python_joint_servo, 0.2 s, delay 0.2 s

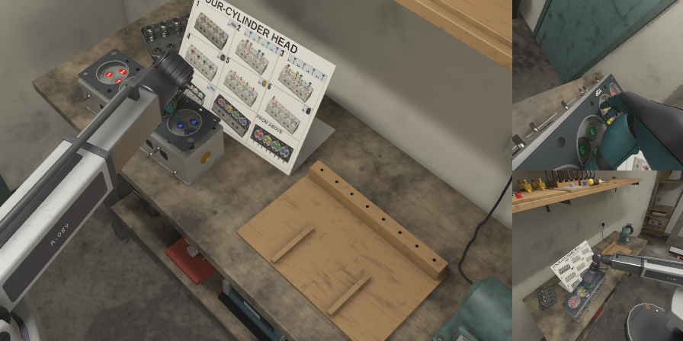R joints -32 88 146 36 -74 -94, 558 443 130, 21 8 -97, -44 90 -3, 93, tips 16 -13 121, 22 109 117, 4 84 124, -8 27 71, -18 29 63. Torso joints 708. Base. Camera 266 -555 1274, 29 51 -81, 87 -50 0
arm.servo_j([-0.562, 1.529, 0.146, 0.623, -1.299, -1.649])
arm.gripper.move(0.093)
arm.move_thumb(0.016, -0.013, 0.121)
arm.move_index(0.022, 0.109, 0.117)
arm.move_middle(0.004, 0.084, 0.124)
arm.move_ring(-0.008, 0.027, 0.071)
arm.move_little(-0.018, 0.029, 0.063)
torso.move(0.708)
base.move(0.000, 0.000, 0.000)

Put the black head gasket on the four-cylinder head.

arm.servo_j([-0.570, 1.533, 0.149, 0.589, -1.313, -1.627])
arm.gripper.move(0.081)
arm.move_thumb(0.013, -0.006, 0.122)
arm.move_middle(0.004, 0.071, 0.122)
arm.move_ring(-0.009, 0.026, 0.069)
arm.move_little(-0.016, 0.030, 0.064)
